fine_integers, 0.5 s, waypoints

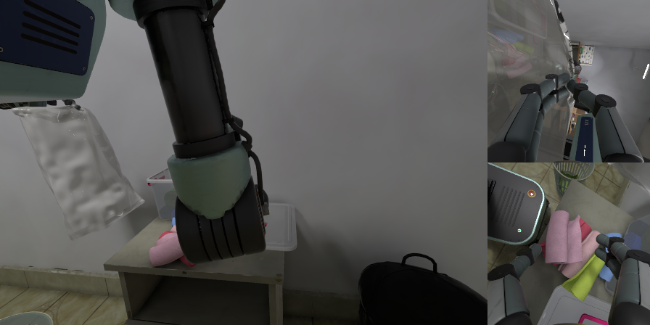R 382 -150 136, 2 50 -87, 93 31 20, 82, tips 0 -51 146, 12 48 146, -12 48 146. L 481 153 402, -2 -97 -25, -1 -25 97, 0, tips 0 5 147, 12 -6 148, -12 -6 148. Base. Camera -198 -315 388, 97 1 -23, 0 -100 -6
38239,-15005,13625,-15741,-23138,-6380,8213,0,-5080,14556,1151,4844,14648,-1152,4843,14648,48053,15325,40212,18279,-187,-117,0,0,535,14677,1151,-629,14761,-1152,-601,14786,0,0,0

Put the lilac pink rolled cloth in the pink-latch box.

36294,-11836,8102,-16306,-23076,-4417,7456,0,-4808,14558,1151,4433,14648,-1151,4433,14648,48055,15388,40211,18274,-187,-113,0,0,-1481,13597,1152,872,14047,-1152,995,14003,-5,-1,3
